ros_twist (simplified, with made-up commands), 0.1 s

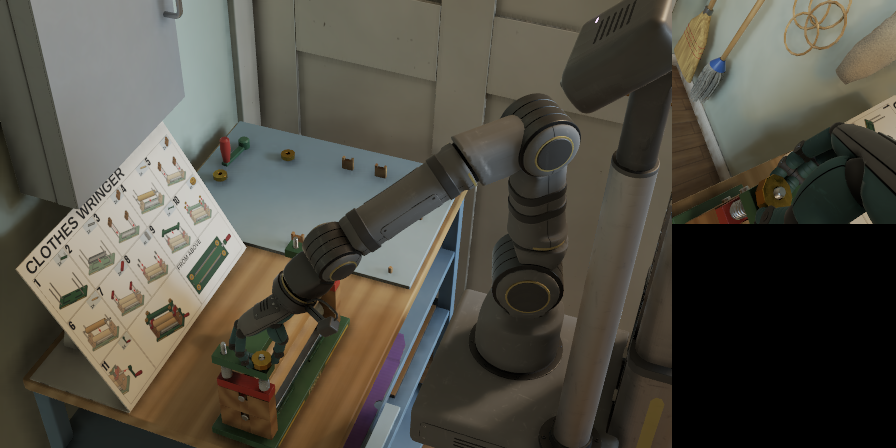R 377 267 185, -2 0 -100, 91 42 -1, 21, tips 11 22 104, 17 57 106, 3 56 105. Base. Camera -86 1102 1249, 29 -70 -65, -93 -38 -1

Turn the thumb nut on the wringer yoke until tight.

twist: {linear: {x: 0.004, y: -0.001, z: 0.001}, angular: {x: -0.01, y: 0.00, z: -1.94}}
gripper: {position: 0.007}
thumb: {thumb_x: 0.000, thumb_y: 0.000, thumb_z: 0.000}
index: {index_x: 0.000, index_y: 0.000, index_z: 0.000}
middle: {middle_x: 0.000, middle_y: 0.000, middle_z: 0.000}
cmd_vel: {linear: {x: 0.000, y: 0.000}, angular: {z: 0.00}}
